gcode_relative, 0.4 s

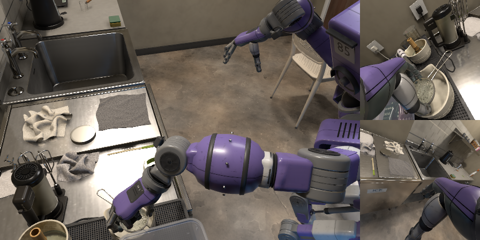R 483 37 263, 0 0 -100, 100 0 0, 96, tips 15 -12 123, 21 106 124, 4 106 125, -13 107 122. L 516 628 134, 0 0 -100, -58 -82 0, 59, tips 15 -9 125, 24 -83 126, 6 -83 125, -10 -43 56. Camera 233 894 787, 37 -65 -67, -87 -50 0

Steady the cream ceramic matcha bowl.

T2 G91 G1 X-0.3 Y-0.1 Z-4.1 A0.0 B0.0 C0.0 S61.8
T2 M100 (thumb) 0.2 13.7 1.0
T2 M100 (index) 0.6 -7.8 0.2
T2 M100 (middle) 0.0 -8.3 1.1
